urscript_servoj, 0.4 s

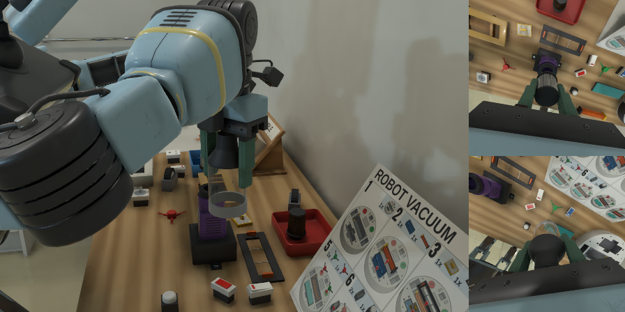R joints 136 37 -82 98 -74 106 -162, 494 -175 1080, 1 0 -100, 73 -69 1, 57. L joints 129 24 -82 100 -79 100 -91, 472 74 1017, -1 0 -100, 19 -98 0, 38. Torso joints 377. Base. Camera 464 -790 1351, 6 93 -37, 100 -6 0
servoj([2.3800, 0.6398, -1.4276, 1.7098, -1.2882, 1.8472, -2.8279]) # right
rq_move(122) # right
servoj([2.2509, 0.4268, -1.4290, 1.7535, -1.3705, 1.7466, -1.5916]) # left
rq_move(168) # left
set_torso([0.377])
set_base([0.000, 0.000, 0.0000])

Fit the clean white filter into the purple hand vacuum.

rq_move(145) # right
servoj([2.1921, 0.4368, -1.4615, 1.7891, -1.4299, 1.6992, -1.5802]) # left
rq_move(254) # left
set_base([0.000, 0.000, -0.0003])
